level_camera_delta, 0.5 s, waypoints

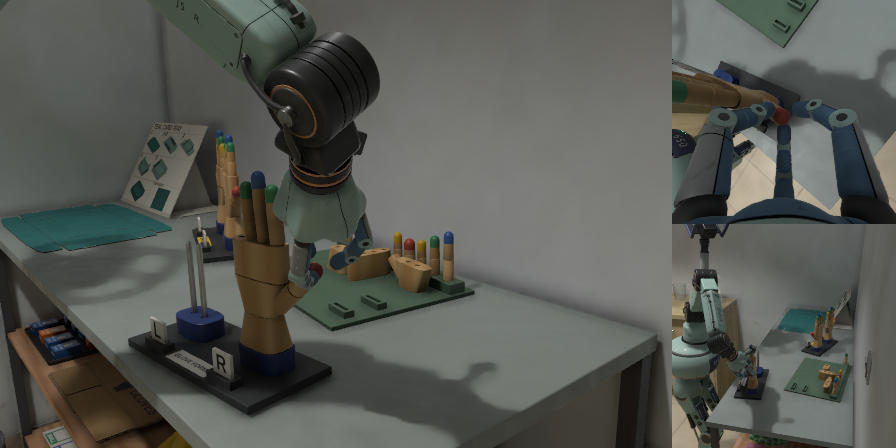R -26 198 673, -6 78 63, 57 54 -62, 24, tips 0 -20 146, 18 10 146, -18 10 146. Base. Camera 372, -1 22 97, 100 3 0

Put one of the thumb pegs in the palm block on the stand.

R527509607488499482501t500498501i501501501m502498500 B500500500
